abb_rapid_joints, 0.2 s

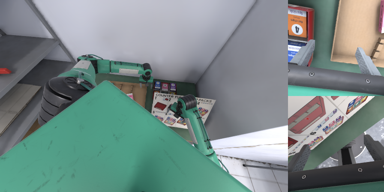R joints 24 5 -52 106 24 -115 60, 424 24 1010, 0 0 -100, 0 -100 0, 110. L joints 43 57 -69 96 63 -73 -110, 526 372 950, 0 0 -100, -52 85 0, 84. Torso joints 882. Base. Camera 108 47 1657, 40 33 -85, 64 -77 0
T_ROB_R: MoveAbsJ [23.6,5.2,-52.5,106.0,23.9,-115.0,59.9], vmax, fine, tool0;
T_ROB_R: g_MoveTo 110.0;
T_ROB_L: MoveAbsJ [42.8,56.8,-68.9,95.9,62.8,-73.1,-110.1], vmax, fine, tool0;
T_ROB_L: g_MoveTo 84.1;
Set_torso [881.7];
Set_base [0.0,0.0,0.0];

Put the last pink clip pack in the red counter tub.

T_ROB_L: MoveAbsJ [38.6,65.2,-68.5,101.6,64.1,-69.0,-111.3], vmax, fine, tool0;
Set_base [0.0,0.1,0.0];
